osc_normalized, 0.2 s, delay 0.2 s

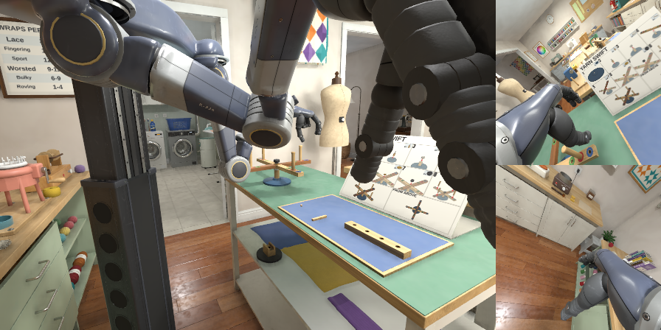R 468 -395 332, 2 1 -100, 41 -91 0, 96, tips 15 -12 123, 21 106 124, 4 106 125, -13 107 122, -28 104 102. L 389 459 274, 24 20 -95, -74 -59 -31, 60, tips 15 -9 124, 24 -84 125, 7 -84 125, -10 -40 66, -22 -39 60. Base. Camera 409 -523 375, -27 94 -22, 96 27 -4

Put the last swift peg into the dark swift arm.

done
